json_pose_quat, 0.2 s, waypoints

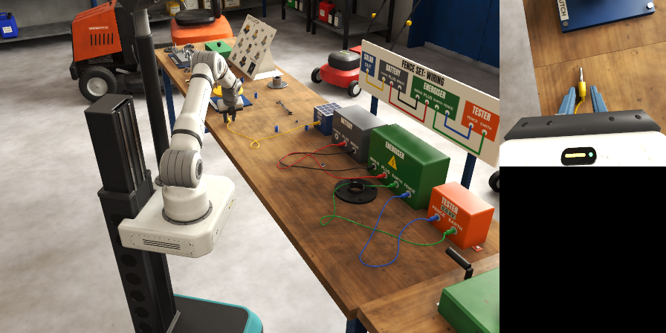R -29 741 869, -22 36 -90, 86 51 0, 28. Base. Camera 608 -1095 1801, -24 82 -53, 96 26 -5
{"arm": {"position": [-0.029, 0.741, 0.869], "rotation": [0.190, -0.483, -0.848, -0.107], "gripper": 0.028}, "base": [0.000, 0.000, 0.000]}

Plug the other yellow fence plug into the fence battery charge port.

{"arm": {"position": [-0.030, 0.742, 0.865], "rotation": [0.191, -0.482, -0.848, -0.107]}}
